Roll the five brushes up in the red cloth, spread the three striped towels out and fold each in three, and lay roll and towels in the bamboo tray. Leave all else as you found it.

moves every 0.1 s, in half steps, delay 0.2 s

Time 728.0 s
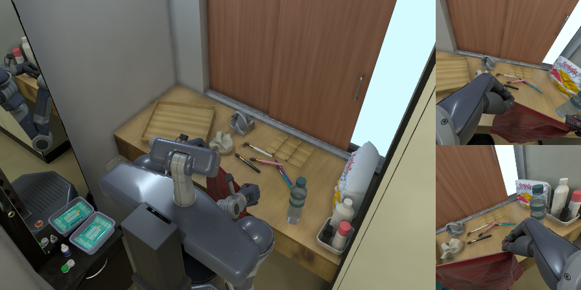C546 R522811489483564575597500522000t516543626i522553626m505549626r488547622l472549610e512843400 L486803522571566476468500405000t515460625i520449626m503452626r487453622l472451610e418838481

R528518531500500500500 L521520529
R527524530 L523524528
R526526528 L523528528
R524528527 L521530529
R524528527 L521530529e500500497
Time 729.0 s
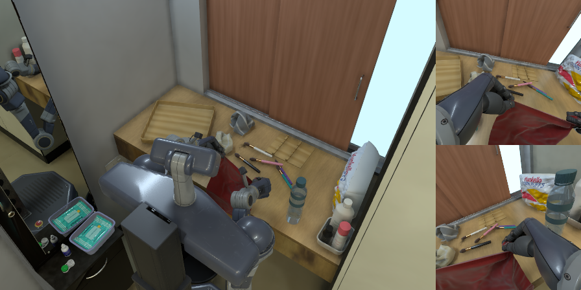C546 R535825506483564575597500523000t516543626i522553626m505549626r488547622l472549610e512843402 L499818539571566476468500405000t515460625i520449626m503452626r487453622l472451610e421839480

R520530522 L521534529
R520528522 L521534529
R520528522 L521532529
R520528522 L521530529
R519526521 L520530528
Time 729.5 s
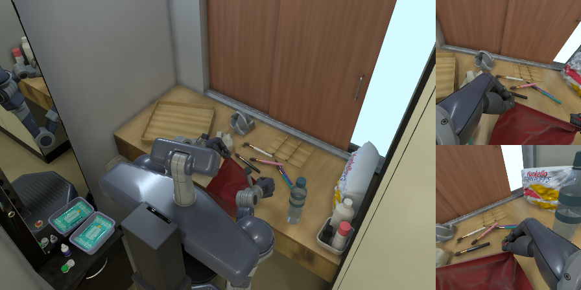C546 R540832513482564575597500523000t516543626i522553626m505549626r488547622l472549610e512843403 L505828547571566476468500405000t515460625i520449626m503452626r487453622l472451610e423839481

R520524519 L519530526
R519524518 L520528525
R518522516 L516524523
R516518515 L513520520
R514516512 L512516519
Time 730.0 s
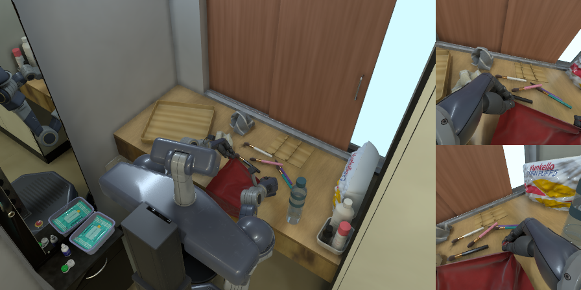C546 R545839520483564575597500523000t516543626i522553626m505549626r488547622l472549610e511842407 L511837555571566476468500405000t515460625i520449626m503452626r487453622l472451610e424837486

R512516511 L511514515
R514516509 L511512515
R514514509 L511512515e498492518
R514514512 L509512516
R512514511 L508514515
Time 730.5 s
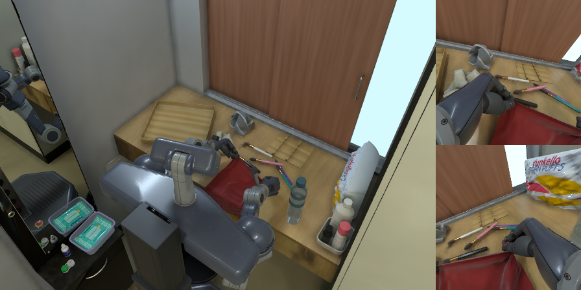C546 R548843523483564575597500523000t516543626i522553626m505549626r488547622l472549610e510842409 L515842560571566476468500405000t515460625i520449626m503452626r487453622l472451610e425836489

R510510505 L505508509
hold
hold
hold
hold
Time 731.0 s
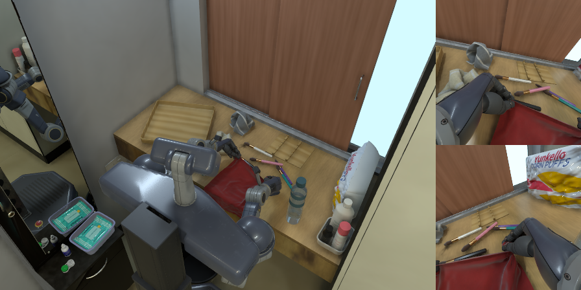C546 R550846526483564575597500523000t516543626i522553626m505549626r488547622l472549610e509841411 L517846563571566476468500405000t515460625i520449626m503452626r487453622l472451610e425835492

hold
hold
hold
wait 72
R506504500498492489500 L500500500511506501500
R507508505495486480500 L500506500522510504500
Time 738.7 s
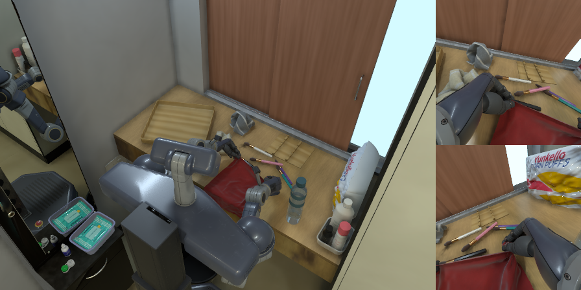C546 R550846526483564575597500523000t516543626i522553626m505549626r488547622l472549610e509841411 L517846563571566476468500405000t515460625i520449626m503452626r487453622l472451610e425835491

R507512505494484476500 L499508499525510504500
R506510503496482474500 L499508499525510504500
R506510503496482474500 L500508497525512504500
R507512505494484476500 L500508497524512503500
R507510505494484476500 L499508499524512503500
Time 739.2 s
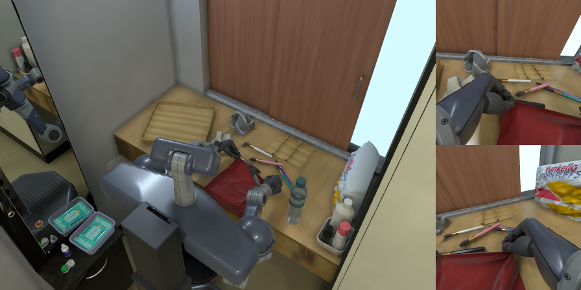C546 R551849528486570570592482536000t516543626i522553626m505549626r488547622l472549610e511842410 L517848563567573484460517410000t515460625i520449626m503452626r487453622l472451610e424836489

R506510503496482474500 L497508497525510504500
R504510499495484477500 L497508494522510504500
R503510497495486480500 L496506493520510504500
R502510496495486480500 L493506493521508502500
R499510496497486479500 L492506491521508502500
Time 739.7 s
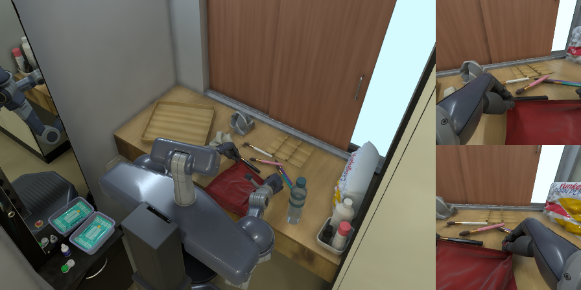C546 R552852529492576564579465550000t516543626i522553626m505549626r488547622l472549610e513842409 L517852563563577493450534421000t515460625i520449626m503453626r487453622l472451610e424837486

R500512494497486479500 L492506488521510502500
R502512496495486480500 L493506490521510502500
R502510496495486480500 L492506491520508504500
R502510496495486480500 L492506491520508504500
L495500494513506502500
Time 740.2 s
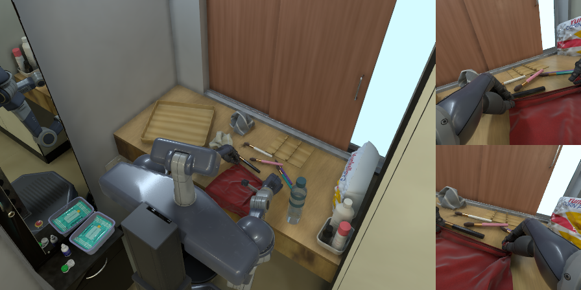C546 R551855529499579561564454562000t516543626i522553626m505549626r488547622l472549610e515842407 L516855561560580503442546433000t515460625i520449626m503453626r487453622l472451610e424839481

R503502494499498496500
hold
hold
hold
hold
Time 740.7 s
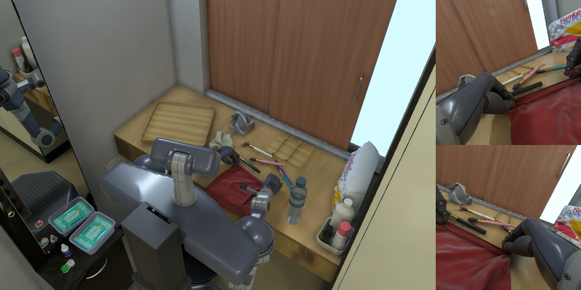C546 R551856529502580560557450566000t516543626i522553626m505549626r488547622l472549610e515843406 L515855560559580506439550438000t515460625i520449626m503453626r487453622l472451610e424839480

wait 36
R504498496t501523491i498486495m500493497r500502500l500501500 L497492500t502478491i500514495m501505497r500498500l500499500
R504494496t500507497i499502500m499505499r500507500l499508501 L497488500t501491495i501500499m501495499r500490501l499495500
R504492496t499485499i499515500m499516500r499518501l498520501 L496488501t500508498i501488500m500486500r500485500l499484501
R503492497t499481499i499522499m500524499r499528501l499524500 L496488501t499516499i500483500m500476502r500477501l500482500
R503492497t499476499i500521498m500521500r500521500l501516499 L497490500t499519500i500482499m500481500r500485500
R499492499t499484499i500512498m500511499r501510499l501507499 L502492496t500512501i500489499m501490499r501492499
R499496499t500493500i500503500r501502499l502505499 L502494496t500504501l501495499
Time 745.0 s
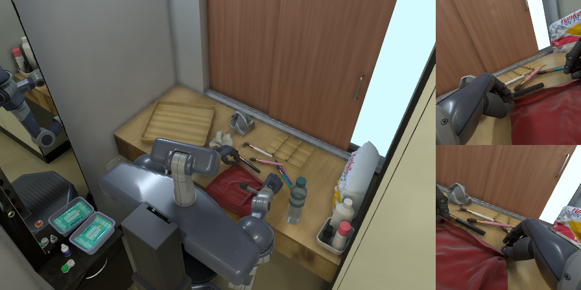C546 R552854528502580559557450566023t515530625i521568626m504568626r487569623l470570610e515843407 L515853561559580507439550438018t515469624i521437626m503435627r487434623l472435610e423839481

R499498499t500498500
R500498497 L500496497t500499500i500501500m500501500
R500496497l500501500 L500494497
hold
R500494497 L499494499
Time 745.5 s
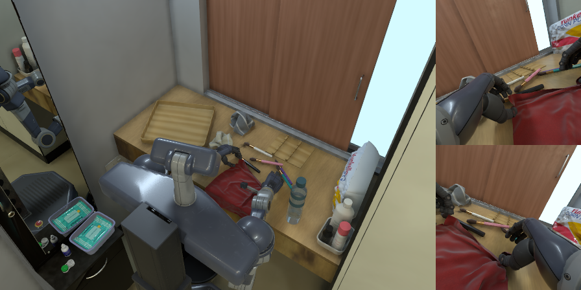C546 R552853528502580559557450566040t515519624i521574626m504574625r488575622l473577609e515843407 L515853560559580507439550438031t515476625i521430625m504430625r488431621l473429609e423839481

R502482493 L496484498
R503470489 L494474497e491496508
R502466482 L494470497
R500466476 L497472497t500501500i500499500m500499500r500499500l500499500
R497468470492496500500 L501474499498498510500
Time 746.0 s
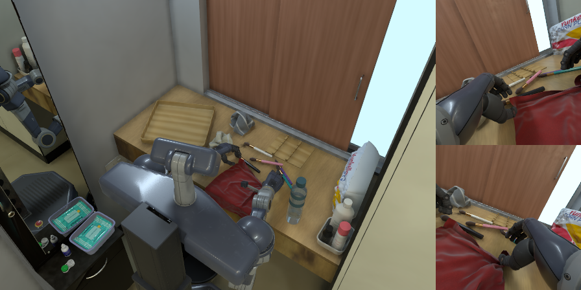C546 R552849527502580559557450566040t515519624i521574626m504574625r488575622l472577609e516843406 L514849560560580507439550438030t515476624i521431625m504431625r488431621l473428609e422839482

R493470463485494498500 L508474500498496521500
R489472456482492498500 L514474501496496525500
R485476451479492498500 L514476501496496525500
R484478450479492498500 L514476501497496524500
R484478450479492498500 L514476501497496524500
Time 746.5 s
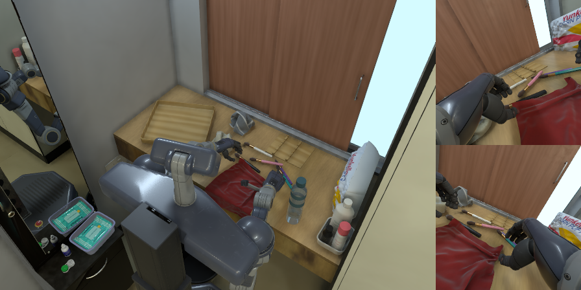C546 R550841517501587550553458573040t515519624i521574626m504574625r488575622l472577609e516843405 L515842561547588506434539436032t515477624i521430625m504430625r488430621l473428609e422834492

R486480448480490496500 L515476502496494525500
R487482447483486496500 L515478502497494524500
R489486446483484496500 L510486499499498514500
R489486446485482495500
R487488447485482495500
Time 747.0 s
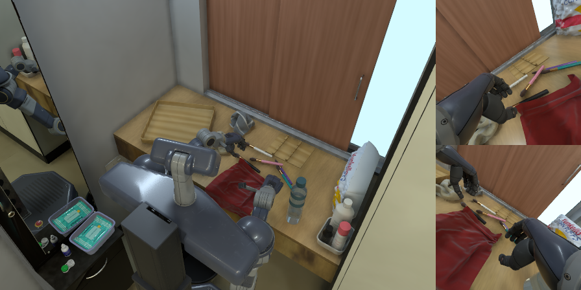C546 R546836502499594533544470585040t515519624i521574626m504574625r488575622l472577609e517843403 L519837562526597505430522432032t515477624i521430625m504430625r488430621l473428609e427826506

R489490446485484495500
R491492449486484496500
R495494450489484497500
R498494450492486497500
R498496450490486498500
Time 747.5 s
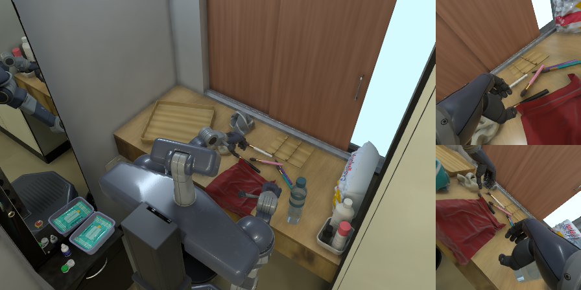C546 R543834488500598520528480594040t515519624i521574626m504574625r488575622l472577609e518843401 L519837562525597504430521432032t515477624i521430625m504430625r488430621l473428609e427826506

R500496452490486498500
R500496452492484497500
R500496452492484497500
R499498455490486498500
R499498472493492498500
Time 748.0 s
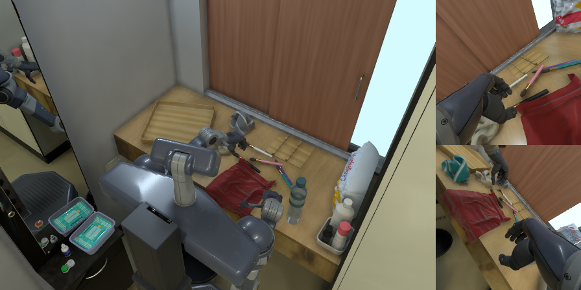C546 R543833474500599513514488598040t515519624i521574626m504574625r488575622l472577609e518843398 L519837562525597504430521432032t515477624i521430625m504430625r488430621l473428609e427826506

hold
R500500497
hold
L504500499500498500500t500499500
L526504498497488506500i500501500m500501500
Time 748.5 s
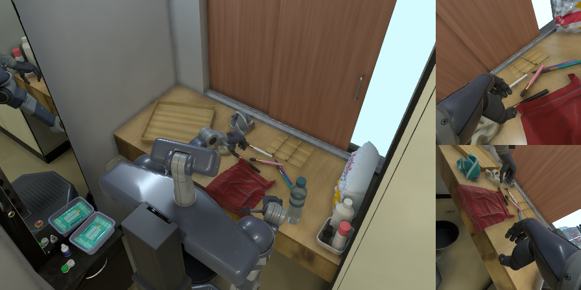C546 R543832469501600509508491599040t515519624i521574626m504574625r488575622l472577609e518843399 L519837562525597504430521432032t515477624i521430625m504430625r488430621l473428609e427826506

L548510500495480510500
L561514502497476511500
L561514502495474513500e562470533
L559514500495474513500e567466529
L558514501497476511500e573466521
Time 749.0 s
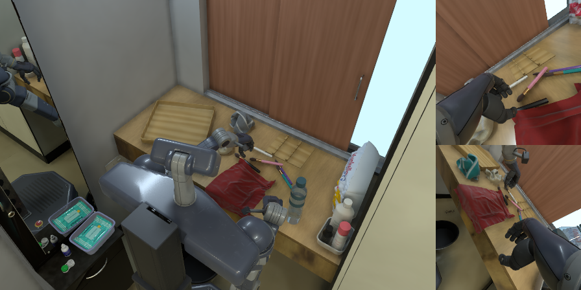C546 R543833469501600509509491599040t515519624i521574626m504574625r488575622l472577609e518843399 L529840562517598504440514421030t515476624i521431625m504431625r488430621l473428609e435823510

L558514501497476511500e577464517
L558514501497474511500
L554516503495474513500
L547518501495478510500
L531520499498486504500
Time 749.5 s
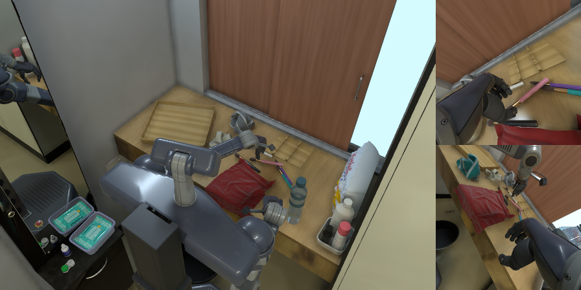C546 R543833469501600509509491599040t515519624i521574626m504574625r488575622l472577609e518844399 L545845563505600502460504408030t515476624i521431625m504431625r488430621l473428609e456813516

L516522499
L506524500
L501526499
L499524499
L499518499500500500500
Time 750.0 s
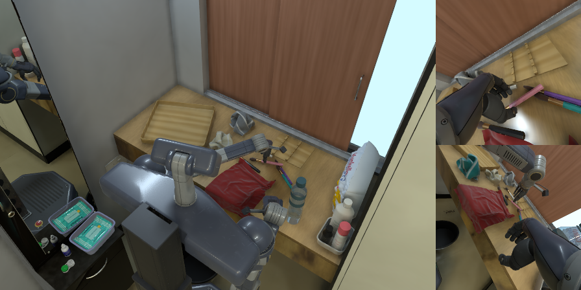C546 R543832469501600509509491599040t515519624i521574626m504574625r488575622l472577609e518844399 L551851564501600501468501405030t515476624i521431625m504431625r488430621l473428609e467809514

L499514499
L499512499
hold
hold
Lt500496500i500504500m500503500r500504500l500504500
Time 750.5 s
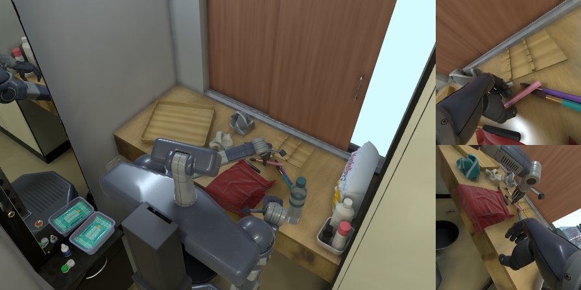C546 R543833469501600509509491599040t515519624i521574626m504574625r488575622l472577609e518844399 L551856563501600500468501405030t515476624i521431625m504431625r488430621l473428609e467810513

Lt500495500m500504500l500505500
Lt500495500i500505500m500504500r500505500l500505500
Lt500495500i500505500m500504500r500505500l500505500
Lt500496500i500505500m500504500r500505500l500504500
Lt500496500i500505500m500504500r500505500l500504500
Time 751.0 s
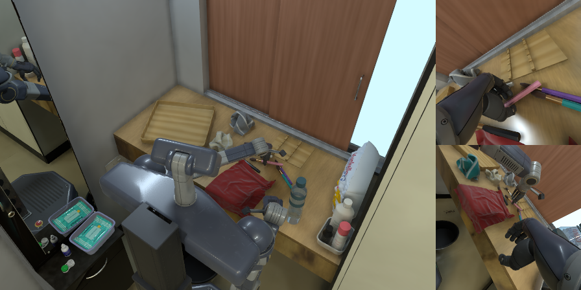C546 R543833469501600509509491599040t515519624i521574626m504574625r488575622l472577609e518844399 L551856563501600500468501405020t515470624i521436625m504435625r488435621l473433609e467810513

Lt500496500i500505500m500504500r500505500l500504500
Lt500496500i500505500m500504500r500505500l500504500
Lt499500500i500501500m500504500r500505500l500504500
Lm500504500r500505500l500504500
Lt500500499m500502500r500505500l500504500
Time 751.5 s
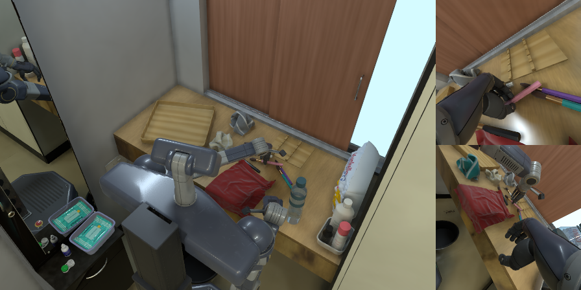C546 R543832469501600509509491599040t515519624i521574626m504574625r488575622l472577609e518844399 L551856564501600500468501405011t515467625i521441626m504441625r488442622l472439609e467810513

Lt501493498i500504499m499500500l500505500
Lt501488497i500506498m500500499r500501500
Lt501485496i500507498m500501499r500501499
Lm500502499r500502499
Lt501488497i499507498
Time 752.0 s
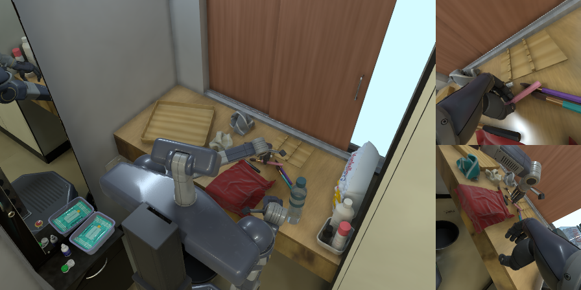C546 R543832469501600509509491599040t515519624i521574626m504574625r488575622l472577609e518844399 L551856563501600500468501405008t515466624i521442625m504442625r488446622l472446609e467810513

hold
hold
Li500508497
Lt501491497i500506498r500502499
Lt500497499i500502499m500501499r500501500
Lt500501500i500499500m500499500r500499500l500499500
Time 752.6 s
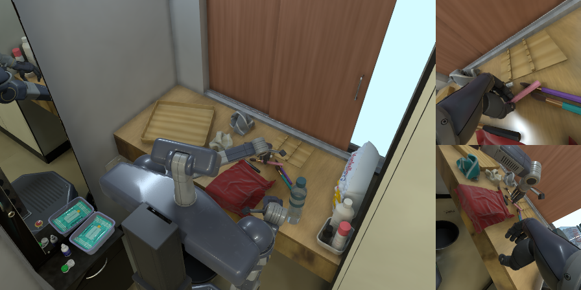C546 R543832469501600509509491599040t515519624i521574626m504574625r488575622l472577609e518844399 L551856563501600501468501405008t515465625i521442626m504442625r487446622l472446609e467810513

Lt500502500i500497500m500497500r500497500l500497500
Lt500503500i500496500m500496500r500496500l500496500
Lt500504500i499496500m500495500r500495500l500495500
Lt500506500i500493500m500494500r500491500l500489500
Lt500504500i500495500r500491500l500490500
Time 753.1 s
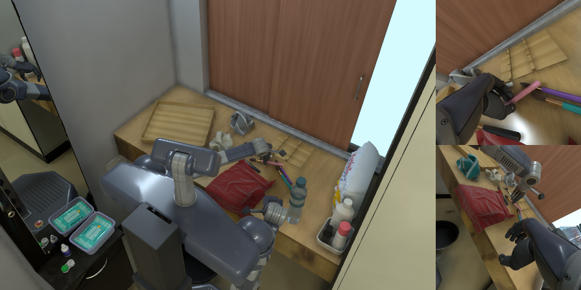C546 R543833469501600509509491599040t515519624i521574626m504574625r488575622l472577609e518844399 L551856563501600500468501405016t515469625i521438626m504438625r487442622l472442609e467810513

Ll500492500
hold
hold
L499502499
L499504499
L499504499
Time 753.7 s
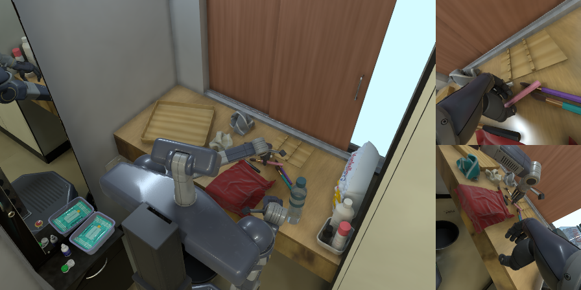C546 R543832469501600509509491599040t515519624i521574626m504574625r488575622l472577609e518844399 L551856564501600500468501405024t515473625i521433626m504434625r487433622l472432609e467811513

L499504499
hold
hold
Lt500494500i500505500m500504501r500505500l500504500
Li500506500r500506500l500505500
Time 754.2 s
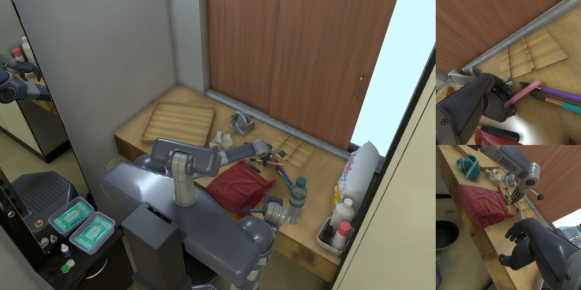C546 R543832469501600509509491599040t515519624i521574626m504574625r488575622l472577609e518844399 L551857564501600500468501405024t515473625i521433626m504434625r487433622l472431609e467811512

Lt500494500i500506500m500505500r500506500
Lt500494500i500506500m500506500r500506500l500505500
Lt500495500i500506500m500506500r500506500l500505500
Lt500499500i500502500m500506500r500506500l500505500
Lt500495498i500503499m500501499r500502499l501506500
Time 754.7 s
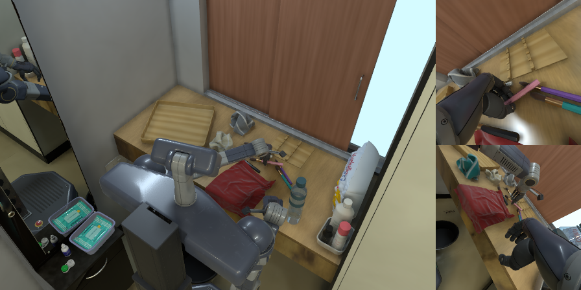C546 R543832469501600509509491599040t515519624i521574626m504574625r488575622l472577609e518844399 L551857564501600501468501405011t515467625i521441626m504441626r487441622l472439609e467811512

Lt501489496i500504498r500502499
Lt501484495i500506498m501501499
Li499507497m501502498
Lt500488496i499508497m500503498
Li499509497r501502499
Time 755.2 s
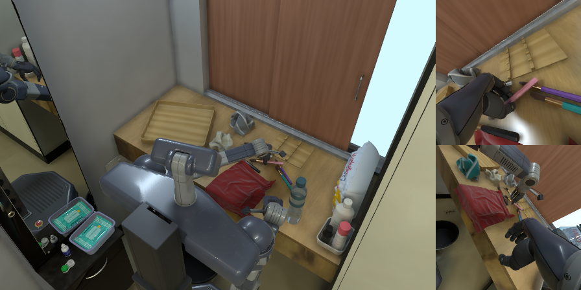C546 R543833469501600509509491599040t515519624i521574626m504574625r488575622l472577609e518844399 L551857564501600500468501405009t516465624i521441626m504441626r487443622l473445609e467811512

Lm500503499
hold
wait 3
L496498498
hold
hold
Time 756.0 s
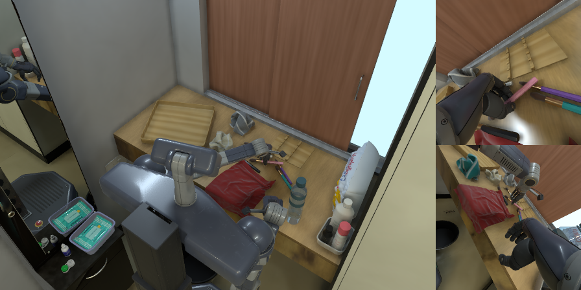C546 R543832469501600509509491599040t515519624i521574626m504574625r488575622l472577609e518844399 L551857564501600500468501405009t516465624i521441626m504441625r488443622l473445609e467811512

hold
L499490499
L499482499
L497476497
L495474494
L491472487500504500500
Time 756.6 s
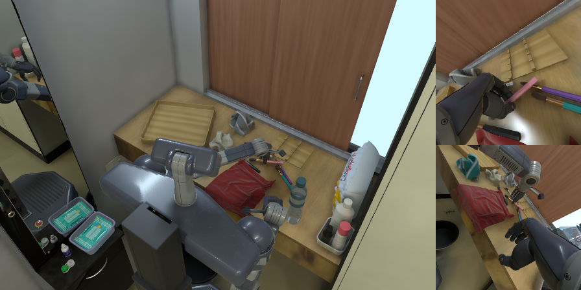C546 R543833469501600509509491599040t515519624i521574626m504574625r488575622l472577609e518844399 L551856564501600500468501405009t516465624i521441626m504441625r488443622l473445609e467811513

L487472482500508500500
L480474478501508501500e477504507
L476476473501510501500
L472482472500512500500
L466488469497514500500
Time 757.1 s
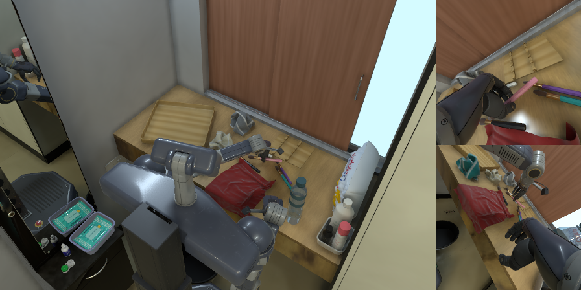C546 R543832469501600509509491599040t515519624i521574626m504574625r488575622l472577609e518843398 L547848559501600501463502407009t516465624i521441626m504441625r488443622l473445609e461812514

L462494467499514501500
L459496464500514500500
L458498465500516500500
L458498465500516500500t499488496r500501500
L462500467499514501500e461520490
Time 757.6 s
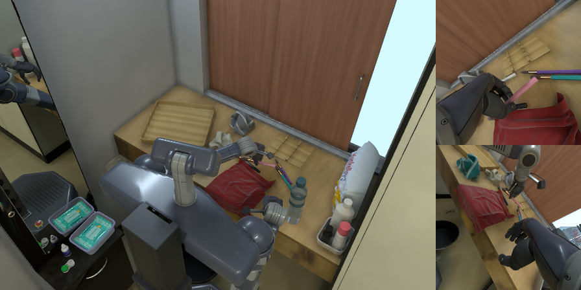C546 R543833469501600509509491599040t515519624i521574626m504574625r488575622l472577609e518843398 L538846551501600501451501413009t516465624i521441626m504441625r488443622l473445609e449820512

L466502469499514501500e464516490
L473506473500510500500
L480512478500506500500
L484516482
L487516482499502501500
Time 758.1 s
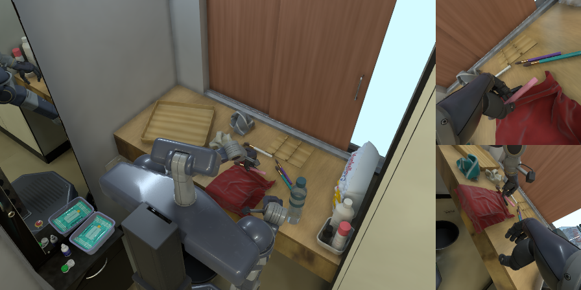C546 R543832469501600509509491599040t515519624i521574626m504574625r488575622l472577609e518843399 L528847543501600501441502419009t515465624i521441626m504441625r487443622l473445609e440826507

L488518484
L489516485500502500500
L493510490
L497502494500502500500m500502499r500503499
hold
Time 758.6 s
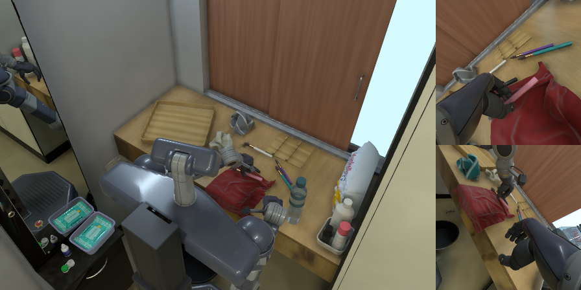C546 R543833469501600509509491599040t515519624i521574626m504574625r488575622l472577609e518843398 L525851539501600500440501420009t515465624i521441626m504441625r487443622l473445609e437829503

hold
L502504496503502503500
L505508490504506504500
L505510487504508504500
L505510487504508504500
